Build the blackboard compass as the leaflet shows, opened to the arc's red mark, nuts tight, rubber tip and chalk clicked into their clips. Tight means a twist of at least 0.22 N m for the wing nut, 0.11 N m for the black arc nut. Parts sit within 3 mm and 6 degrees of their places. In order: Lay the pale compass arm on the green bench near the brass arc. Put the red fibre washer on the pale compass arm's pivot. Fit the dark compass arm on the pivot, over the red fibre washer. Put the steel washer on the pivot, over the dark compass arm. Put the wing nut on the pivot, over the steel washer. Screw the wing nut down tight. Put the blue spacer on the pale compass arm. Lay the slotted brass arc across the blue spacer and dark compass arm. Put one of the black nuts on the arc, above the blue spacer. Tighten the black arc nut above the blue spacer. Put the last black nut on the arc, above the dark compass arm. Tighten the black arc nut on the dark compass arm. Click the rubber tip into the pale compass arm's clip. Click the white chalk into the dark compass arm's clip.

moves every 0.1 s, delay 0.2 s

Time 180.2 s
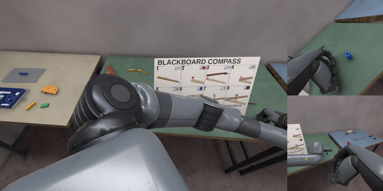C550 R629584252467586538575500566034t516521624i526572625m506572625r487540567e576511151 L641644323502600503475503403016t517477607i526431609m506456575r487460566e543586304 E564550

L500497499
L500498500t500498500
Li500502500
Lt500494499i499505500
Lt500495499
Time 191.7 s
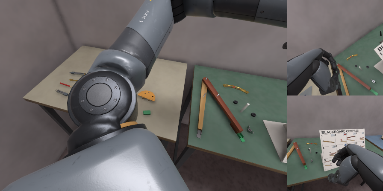C550 R630582252468586538576499565034t516521624i526572625m506572625r487540567e578511152 L597552320503600503475504403005t517470607i525442608m506456569r487459561e517524346 E564550

B545499482
B534499485
B517499486
hold
hold
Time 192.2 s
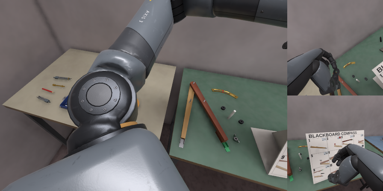C550 R629584252466586538575501566034t516521624i526572625m506572625r487540567e573511150 L596554319501600502475503403005t517470607i525442608m506456569r487459561e511524343 E564550

hold
hold
hold
hold
hold
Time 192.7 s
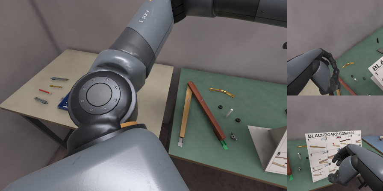C550 R629584252467586538575500566034t516521624i526572625m506572625r487540567e575511150 L596553319502600503475503403005t517470607i525442608m506456569r487459561e514524344 E564550

hold
hold
B500500500 E499500
E486499
E459499
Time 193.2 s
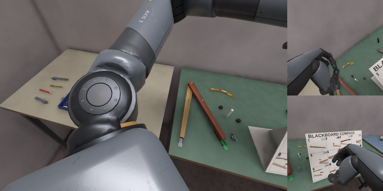C550 R629583252467586538575500566034t516521624i526572625m506572625r487540567e576511151 L596553320502600503475503403005t517470607i525442608m506456569r487459561e514524344 E563550

E425498
E395497
E378497
E379497
E398498
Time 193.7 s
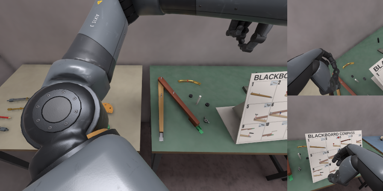C550 R611583301455586522544500590034t516521624i526572625m506572625r487540567e601511187 L554553350501600503514503401005t517470607i525442608m506456569r487459561e469524342 E541549

E432498
hold
hold
hold
Lt499498499
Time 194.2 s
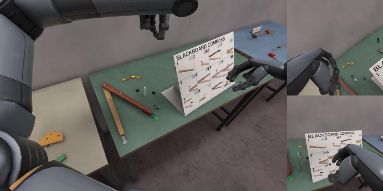C549 R578584336450586505509500600034t516521624i526572625m506572625r487540567e609511226 L507553362499600503549503413005t517470607i525442608m506456569r487459561e431525323 E520549

hold
hold
L495505501e494497497
L489511503e488493493
L481520506e480491489
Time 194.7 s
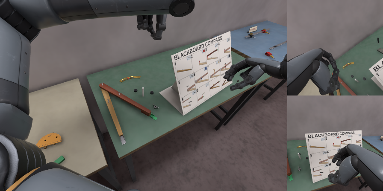C549 R577584337450586504509500600034t516521624i526572625m506572625r487540567e609511227 L506554362499600503549503413005t516470607i525442608m506456569r487459561e429524323 E519549

L473528509500499500500e474499489
L465536511e469509489
L460541513500499500500
L459543514
L458544513500499500500
